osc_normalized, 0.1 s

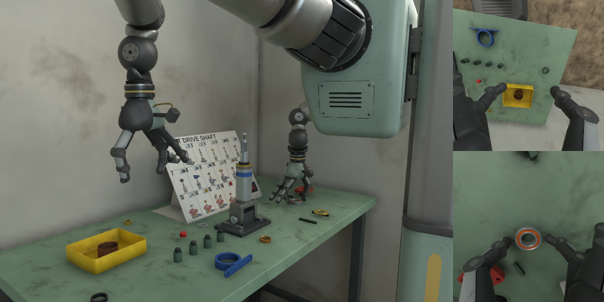R 351 -475 21, 0 -1 -100, 52 85 -1, 56, tips 0 -38 145, 23 102 129, 0 36 146, -23 101 131. L 415 279 265, -1 0 -100, 9 100 -1, 74, tips 0 47 145, 23 -103 129, 0 -45 147, -23 -100 132. Base. Camera -104 810 423, 51 -85 -16, -86 -51 0

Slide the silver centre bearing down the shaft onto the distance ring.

[-0.003, -0.002, -0.003, 0.000, 0.000, 0.000, 0.11, 0.000, 0.000, 0.000, 0.000, 0.000, 0.000, 0.000, 0.000, 0.000, 0.000, 0.000, 0.000, 0.000, 0.000, 0.000, 0.000, 0.000, 0.000, -0.19, 0.000, 0.000, 0.000, 0.000, 0.000, 0.000, 0.000, 0.000, 0.000, 0.000, 0.000, 0.000, 0.000, 0.000, 0.000]
